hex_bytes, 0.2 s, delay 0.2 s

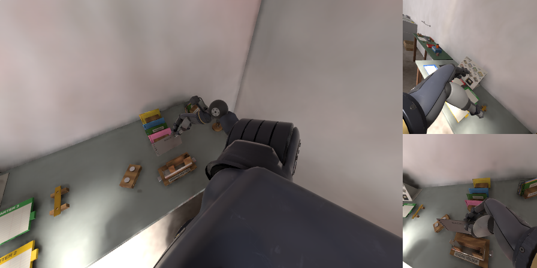R -116 468 371, -60 62 -51, -52 19 84, 0, tips 15 39 124, 24 51 125, 7 51 125, -10 42 56, -22 42 51. L -477 202 -243, -22 43 88, 97 17 15, 96, tips 15 12 123, 21 -106 124, 4 -106 125, -13 -107 122, -28 -104 102. Base. Head -57 52. Camera 1490, 0 78 62, 100 0 0

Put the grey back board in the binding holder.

7707DA87480E7F7807FFF800800800800800800800800800800800800800800800800800800800800800000800800800800800800800800800800800800800800800800800800800800
